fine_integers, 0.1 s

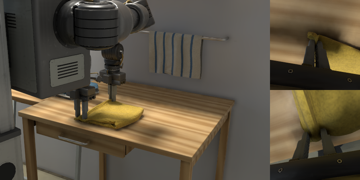R 319 66 25, 0 0 -100, 6 -100 0, 25. L 520 82 37, 0 0 -100, 6 -100 0, 4. Base. Camera -528 -834 524, 76 57 -31, 61 -79 3
31895,6646,2477,-31395,-980,-14,2526,51958,8157,3731,31373,970,-41,409,0,0,0

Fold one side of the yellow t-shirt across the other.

31853,6582,2547,-31379,-976,-8,2742,51961,8159,3711,31391,967,-39,94,12,0,-2
